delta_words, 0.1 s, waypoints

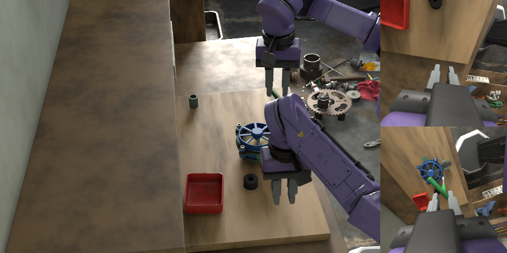R 147 736 1052, 0 100 0, 98 0 -18, 24. L 135 851 824, 0 100 0, 100 0 4, 21. Base. Camera 982, -5 62 78, 100 7 0

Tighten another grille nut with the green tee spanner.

R right 1 down 8 ccw 29 L right 0 ccw 1 B500500500
